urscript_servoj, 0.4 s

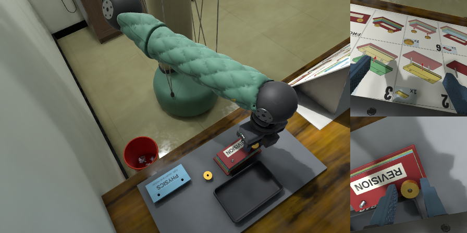R joints 34 19 -30 67 31 -90 24, 874 -264 67, 0 1 -100, 10 99 1, 35. L joints 47 35 -55 93 55 -97 45, 806 194 246, 0 0 -100, 0 100 0, 110. Torso joints 931. Base. Camera 1020 -542 654, -51 20 -84, 50 86 -10
servoj([0.5873, 0.3322, -0.5200, 1.1760, 0.5405, -1.5793, 0.4180]) # right
rq_move(173) # right
servoj([0.8166, 0.6043, -0.9617, 1.6221, 0.9675, -1.6933, 0.7876]) # left
rq_move(0) # left
set_torso([0.931])
set_base([0.000, 0.000, 0.0000])

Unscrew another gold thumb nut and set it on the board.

servoj([0.5398, 0.2318, -0.3342, 1.1790, 0.3637, -1.6304, 1.2205]) # right
servoj([0.8173, 0.6044, -0.9613, 1.6226, 0.9681, -1.6944, 0.7878]) # left
set_torso([0.930])
set_base([0.000, 0.000, 0.0003])
